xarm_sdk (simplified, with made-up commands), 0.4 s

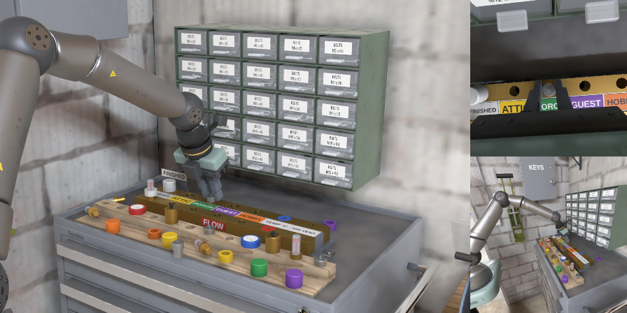R 678 57 46, 40 -1 -92, -2 -100 0, 21. Camera -329 -656 493, 81 52 -28, 54 -84 0
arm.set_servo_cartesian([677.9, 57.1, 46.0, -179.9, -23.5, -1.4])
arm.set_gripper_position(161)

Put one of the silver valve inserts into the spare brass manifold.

arm.set_servo_cartesian([677.5, 58.1, 29.9, -180.0, -22.4, -1.3])
arm.set_gripper_position(95)
